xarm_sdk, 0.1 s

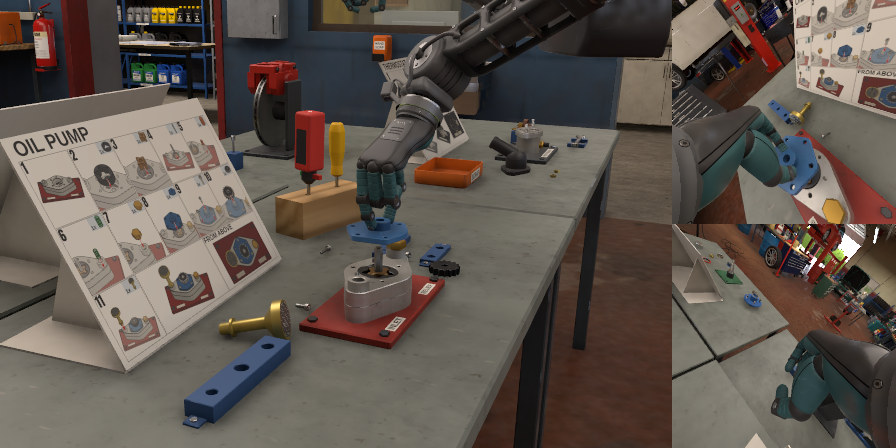R 441 -418 388, 1 -1 -100, 100 2 1, 13, tips 17 27 107, 17 67 108, 6 43 74, -10 41 66. L 393 497 134, 1 0 -100, -59 -81 -1, 14, tips 15 -26 124, 15 -66 125, 6 -45 62, -10 -43 55. Base. Camera 397 1468 417, 6 -96 -29, -100 -6 1
right.set_servo_cartesian([440.8, -417.6, 388.1, 179.7, 0.3, 90.9])
right.set_gripper_position(111)
right.move_thumb(17.2, 27.4, 106.6)
right.move_index(17.3, 66.5, 107.7)
right.move_middle(6.4, 43.3, 74.3)
right.move_ring(-9.9, 40.5, 65.9)
left.set_servo_cartesian([392.9, 497.0, 134.3, -179.5, -0.4, -35.9])
left.set_gripper_position(123)
left.move_thumb(15.5, -26.4, 124.2)
left.move_index(15.2, -65.5, 125.2)
left.move_middle(6.2, -45.1, 62.3)
left.move_ring(-10.3, -42.8, 55.5)
base.move(0.0, 0.0, 0.0)

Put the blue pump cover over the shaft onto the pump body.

right.set_servo_cartesian([440.6, -417.2, 387.9, 179.7, 0.3, 90.9])
left.set_servo_cartesian([393.0, 495.7, 125.9, -179.4, -0.3, -36.2])
left.set_gripper_position(0)
left.move_thumb(17.2, -45.2, 118.1)
left.move_index(18.2, -46.2, 119.0)
left.move_middle(6.2, -44.3, 63.0)
left.move_ring(-10.2, -42.0, 56.2)
